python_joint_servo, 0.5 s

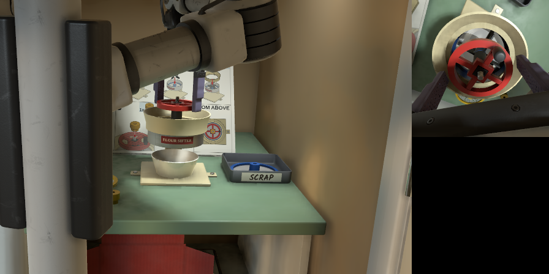R joints 52 106 -85 87 -74 97 -115, 786 -66 1028, -1 0 -100, -48 -88 1, 104. Torso joints 620. Base. Camera -232 -350 1221, 95 20 -25, 22 -97 6
arm.servo_j([0.906, 1.854, -1.479, 1.513, -1.289, 1.685, -2.010])
arm.gripper.move(0.104)
torso.move(0.620)
base.move(0.000, 0.000, 0.000)

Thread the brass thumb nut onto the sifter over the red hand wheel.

arm.servo_j([0.901, 1.904, -1.432, 1.477, -1.245, 1.742, -2.028])
